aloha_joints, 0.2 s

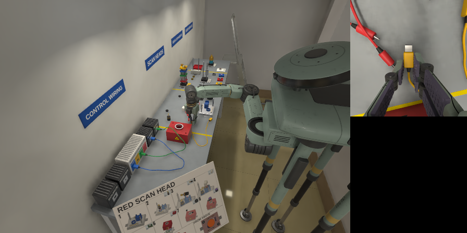R joints 86 99 -82 109 98 -98 -51, 617 -259 872, -3 -9 -100, -96 27 1, 16. Torso joints 602. Base. Camera 376 703 1672, 29 -74 -61, -95 -32 -5
[1.508, 1.736, -1.437, 1.908, 1.702, -1.708, -0.885, 0.13, 0.602, 0.000, 0.000, 0.000]

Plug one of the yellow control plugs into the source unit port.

[1.524, 1.768, -1.368, 1.916, 1.740, -1.733, -0.902, 0.00, 0.603, 0.000, 0.000, 0.000]
